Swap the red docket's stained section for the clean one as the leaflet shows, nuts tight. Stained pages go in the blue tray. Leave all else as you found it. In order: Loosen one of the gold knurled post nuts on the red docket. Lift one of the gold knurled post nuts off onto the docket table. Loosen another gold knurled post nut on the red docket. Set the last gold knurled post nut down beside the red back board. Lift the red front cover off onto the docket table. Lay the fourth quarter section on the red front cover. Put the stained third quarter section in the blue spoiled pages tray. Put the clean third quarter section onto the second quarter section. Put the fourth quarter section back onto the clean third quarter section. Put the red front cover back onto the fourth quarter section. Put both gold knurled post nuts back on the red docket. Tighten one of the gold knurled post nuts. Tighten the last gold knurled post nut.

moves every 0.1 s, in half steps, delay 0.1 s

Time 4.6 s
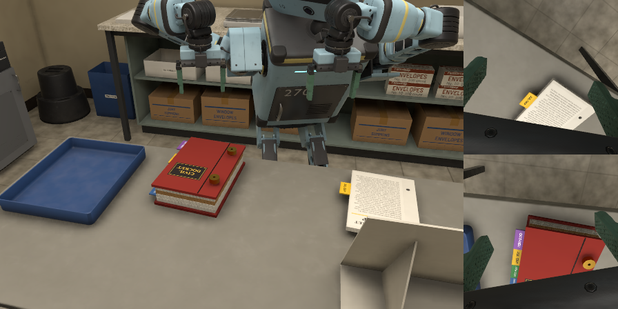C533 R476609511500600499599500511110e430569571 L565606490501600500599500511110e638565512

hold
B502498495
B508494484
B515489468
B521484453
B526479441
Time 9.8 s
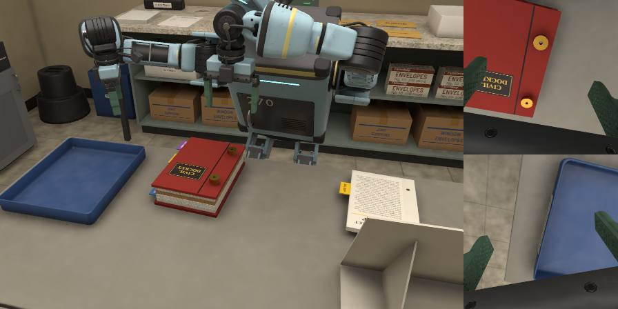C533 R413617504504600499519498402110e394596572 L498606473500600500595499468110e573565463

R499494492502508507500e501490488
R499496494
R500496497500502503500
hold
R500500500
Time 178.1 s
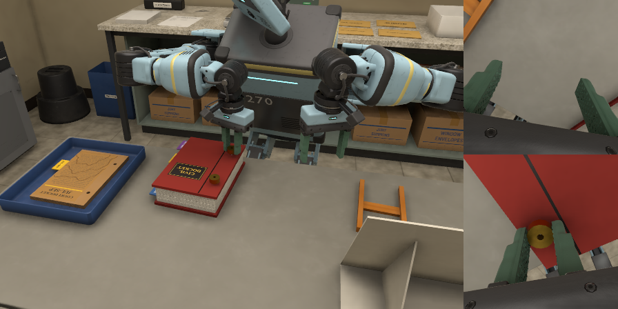C533 R498638473501600500424500565025e428590507 L551621436500600500402500480080e623585454

R496502499500610503500e499482504
R496502499500610503500
R494502501500610503500
R494502501500610503500e502482504
R494502501502610501500
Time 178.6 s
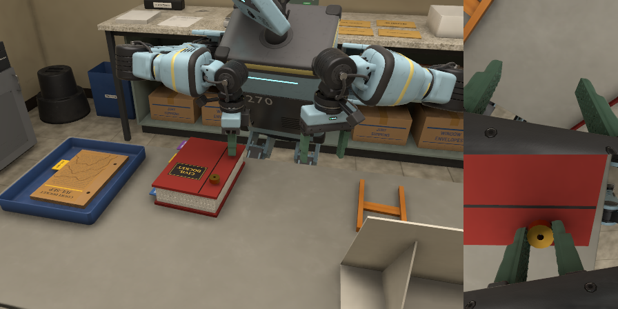C533 R498638473500600500516500599025e429586507 L551621436500600501402500480080e623585454

R494502501502610501500e501480506
R497502500500608500500
R497502500500608503500
R497502500500610503500e504476505
R497502500500610500500
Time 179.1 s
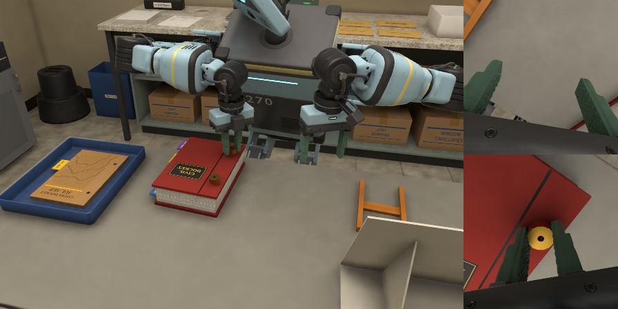C533 R498638473500600500596500527024e430579509 L551621436500600501402500480080e623585454

R497502500500610500500
R497502500500610503500e506478505
R497502500500610503500
R497502500500610503500e507472508
R496502499502608501500
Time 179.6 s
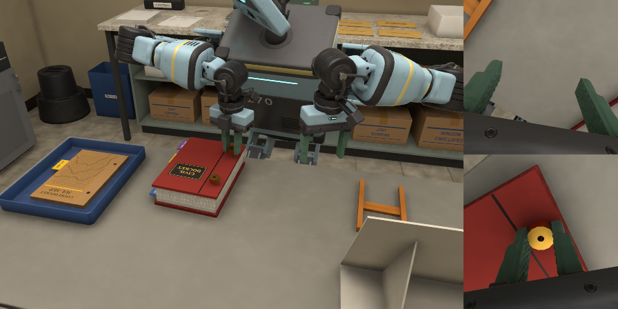C533 R498638473500600500572500431024e431574510 L551621436500600500402500480080e623585454

R496502499500608503500e510472507
R496502499500610503500
R494502501500602503500e512472507
R494502501500564503500
hold
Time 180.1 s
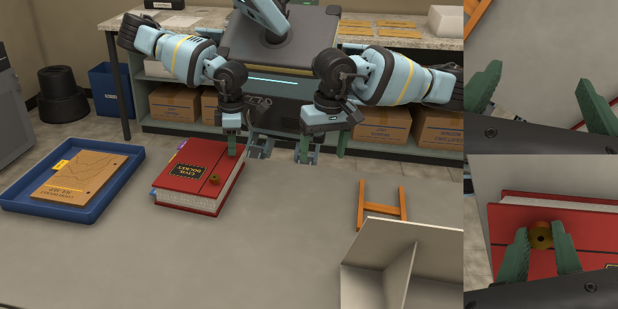C533 R498638473501600500495500400024e433568512 L551621436500600500402500480080e623585454

hold
hold
R498500499500500500500
hold
hold
hold
R500500500
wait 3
R497500500502456501510
R497502500502410501500
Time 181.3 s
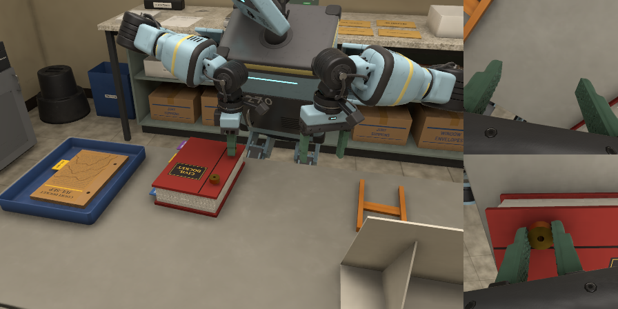C533 R498638473501600500495500400025e433568512 L551621436500600500402500480080e623585454

R497502500500394500500e493524492
R500500500500394500500
R500500500500394500500
R500500500500394500500e495522494
R500500500500394500500
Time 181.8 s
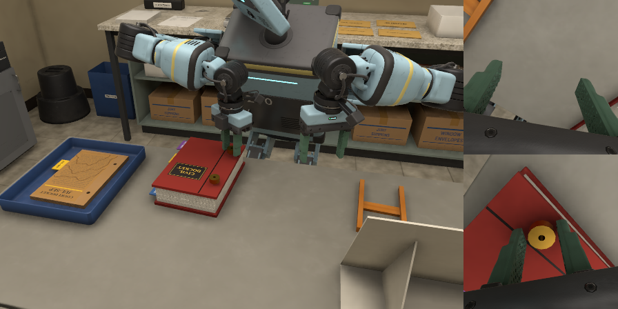C533 R498638473500600500575500434034e431574510 L551621436500600500402500480080e623585454

R500500500500392500500e496518495
R500502500501392498500
R500500500501394498500
R500500500500394500500e499518494
R500500500500394500500
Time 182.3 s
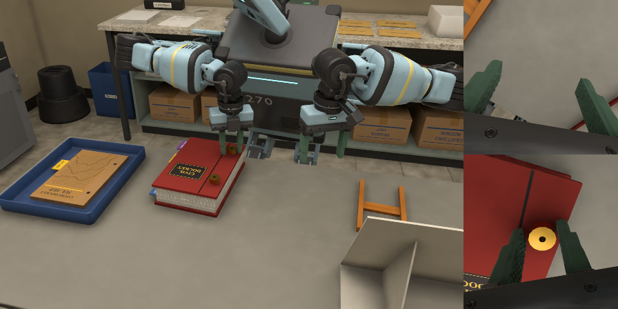C533 R498638473500600500596500529034e429580509 L551621436500600500402500480080e623585454

R502500501500394500500
R500502500500394500500e497514498
R500500500500392500500
R500500500500392500500
R500500500500394500500e497516498
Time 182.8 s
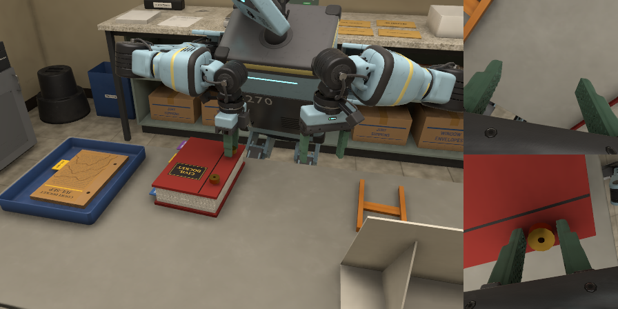C533 R498638473500600500526500596034e429585508 L551621436500600501402500480080e623585454

R500500500500394500500
R500500500500394500500e500512497
R500502500500394500500
R500500500501394498500
R500500500501394498500e501514496
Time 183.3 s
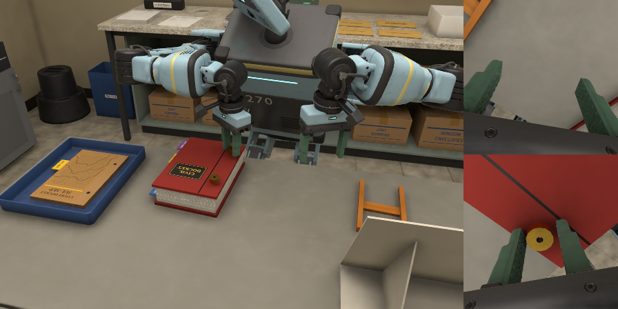C533 R498638473500600500432500574034e428589507 L551621436500600500402500480080e623585454

R500500500500392500500
R500500500500392500500e502510497
R500500500500394500500
R500500500500394500500
R500500500500394500500e502512497
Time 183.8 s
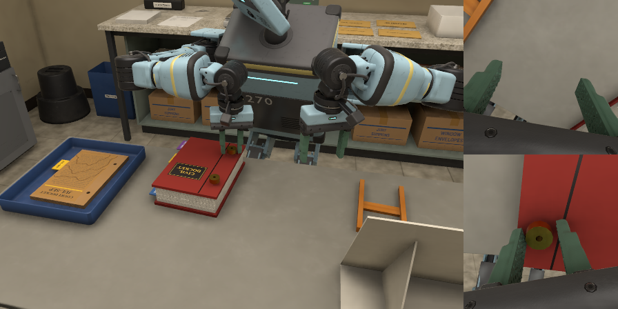C533 R498638473500600500402500481034e429593506 L551621436500600500402500480080e623585454

R500500500501408498466
R500500500501484498500e499496502
R500500500500566500500
R498500499499602502500
R498500499499610502500e498486503
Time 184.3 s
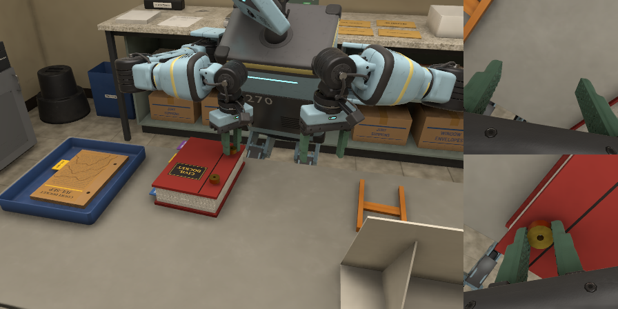C533 R498638473500600500409500458024e429594506 L551621436500600500402500480080e623585454

R498500499499610502500
R498500499499610502500
R497500498500610503500e500482503 Le500500500
R497500498500610503500
R496500499500610503500
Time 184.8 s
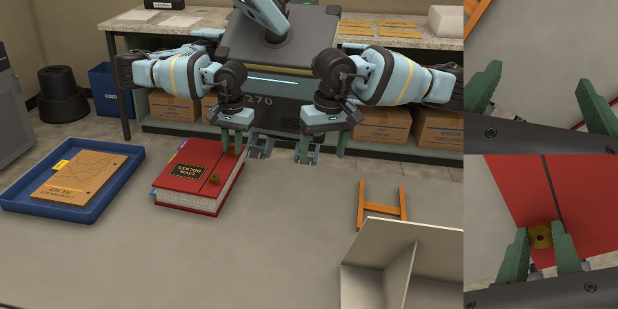C533 R498638473501600500418501557024e428590507 L551621436500600500402500480080e623585454

R496500499500610503500e503480502
R496500499500608503500
R496500499500608503500
R494500501502610504500e503482502
R494500501503610502500
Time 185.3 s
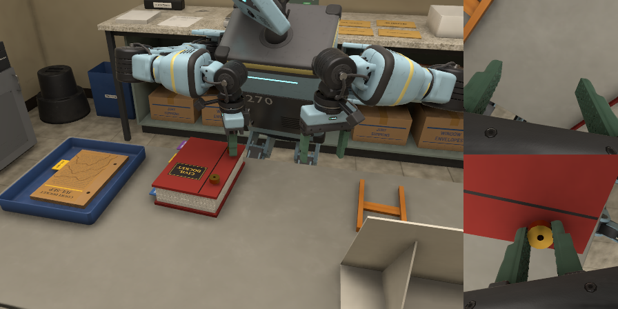C533 R498638473501600499496501600024e428587507 L551621436500600501402500480080e623585454

R494500501503610502500e505476504
R494500501502610501500
R496500502502610501500
R496500502502608501500e504478505
R496500502502608501500
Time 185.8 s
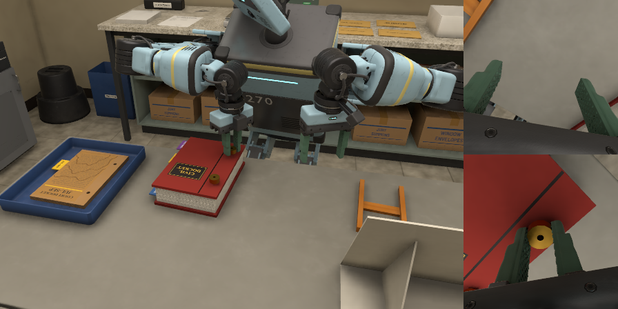C533 R498639473500600499585500553024e429582508 L551621436500600501402500480080e623585454

R496500502502610501500
R498500503502610501500e505474506
R498500503502610501500
R498500503502608501500
R498500503502608501500e508476506
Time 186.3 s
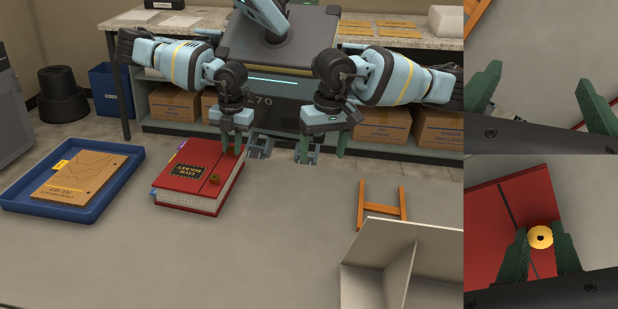C533 R498639473500600499589500455024e430576510 L551621436500600501402500480080e623585454

R499500502502610501500
R499500502502610501500e510472507
R499500502500610500500
R499500502500602500500
R500500500500562500500
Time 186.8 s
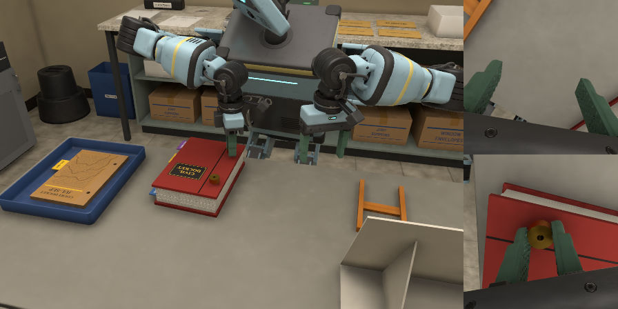C533 R498639473500600499506500400024e432569512 L551621436500600500402500480080e623585454

R500500500500522500500
hold
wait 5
R501500498
Re504494501
hold
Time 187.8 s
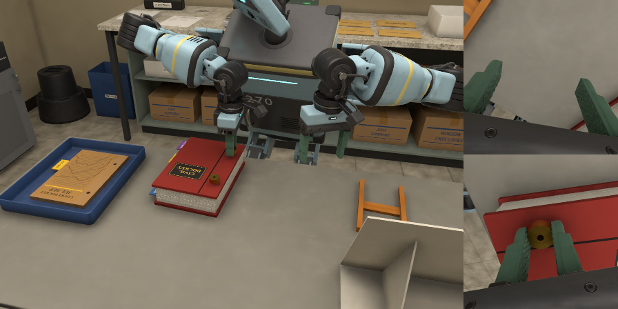C533 R498639473500600500478500402024e433568512 L551621436500600500402500480080e623585454

hold
R501500498501454498510
R501500498501408498500
R500502500500390500500e493522492
R500502500500390500500
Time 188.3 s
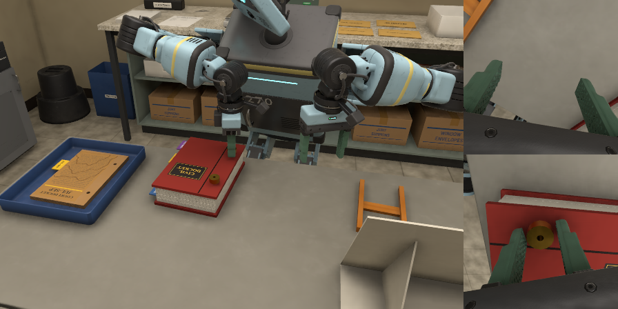C533 R498639473500600500512500401034e432570511 L551621436500600500402500480080e623585454

R502500501500392500500
R500500500500392500500
R500500500500390500500e496518495
R500500500502390501500
R500500500502390501500
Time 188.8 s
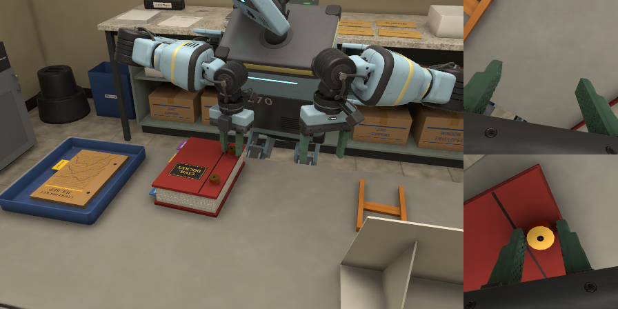C533 R498639473500600500592500460034e430576510 L550621436500600501402500480080e623585454

R500502500501392498500e494524495
R500500500501392498500
R500500500500390500500e498516496
R500500500500390500500
R500500500500392500500
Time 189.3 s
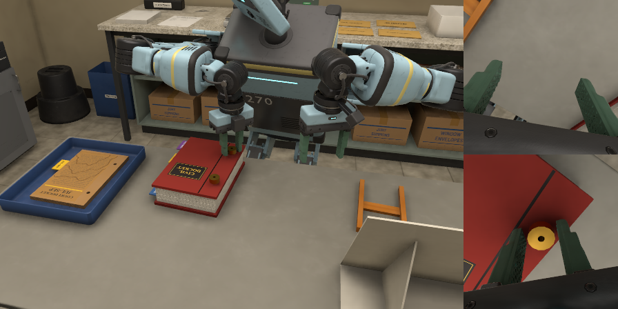C533 R498639473500600500574500567034e429583508 L551621436500600501402500480080e623585454

R500500500500392500500e498518496
R500502500500390500500
R500500500501390498500e500512497
R500500500501392498500
R500500500500392500500
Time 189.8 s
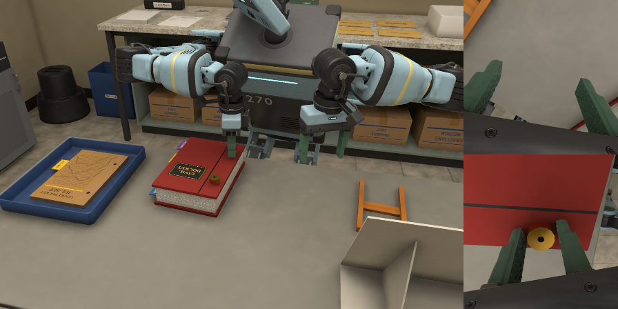C533 R498639473500600500490500600034e429587507 L551621436500600501402500480080e623585454

R500502500500390500500e500514497
R500500500500390500500
R500498500500392500500
R502500501501392498500e498510499
R500500500501390498500
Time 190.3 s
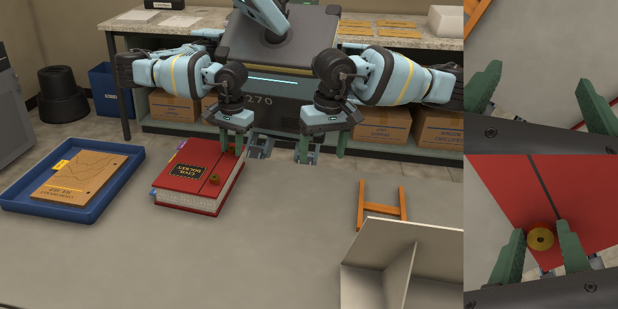C533 R498639473500600500406500533034e429592506 L551621436500600500402500480080e623585454

R500500500500390500500
R500500500498392499500e498514499
R500500500498392499500
R500500500500406500466e501506498
R500500500500482500500
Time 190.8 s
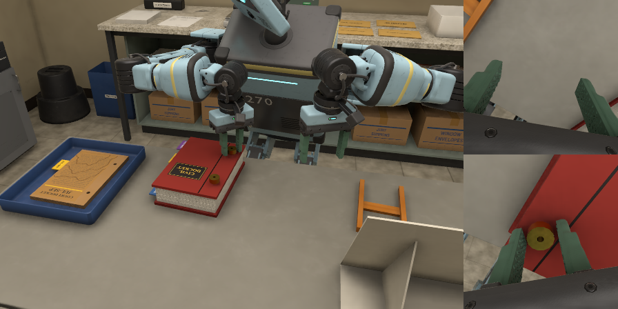C533 R498639473500600500422500437034e429595506 L551621436500600500402500480080e623585454

R500500500500564500500
R500500500500602500500e498486503
R500500500500610500500
R500500500500610500500
R500500500500610500500e502486501
